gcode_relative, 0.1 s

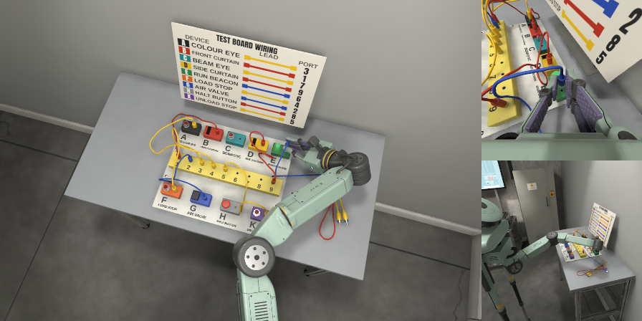R 895 221 952, 20 78 -59, 97 -24 1, 13. Base. Camera 437 179 2020, 31 15 -94, 42 -91 -1

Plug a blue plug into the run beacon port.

G91 G1 X0.2 Y-0.8 Z-3.4 A0.7 B0.9 C0.0 S8.2
